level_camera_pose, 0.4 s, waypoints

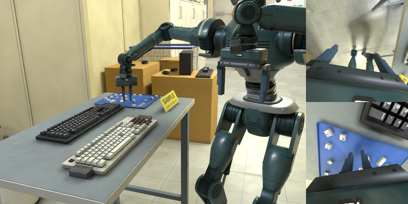R -149 384 1422, 0 100 0, -99 0 -17, 23. L 233 191 725, 0 100 0, -72 0 70, 110. Base. Camera 419, -1 28 96, 100 3 0
R463596606500600500401500483023 L558548431500600500428500570110 B500500500

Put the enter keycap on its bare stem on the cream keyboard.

R456594612500600500402500481023
